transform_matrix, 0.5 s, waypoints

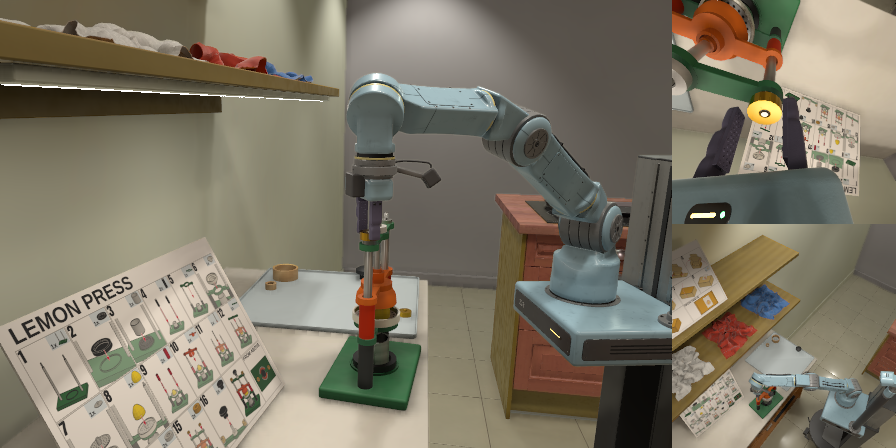R 621 361 299, -1 1 -100, -27 96 1, 41. Base. Camera 733 1178 495, -6 -97 -22, -100 6 1
matrix: -0.962 -0.275 -0.007 0.621 -0.275 0.961 0.010 0.361 0.004 0.012 -1.000 0.299; gripper: 0.041
base: 0.000 0.000 0.000

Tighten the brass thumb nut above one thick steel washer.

matrix: -0.187 -0.982 -0.008 0.608 -0.982 0.187 0.006 0.346 -0.004 0.009 -1.000 0.300
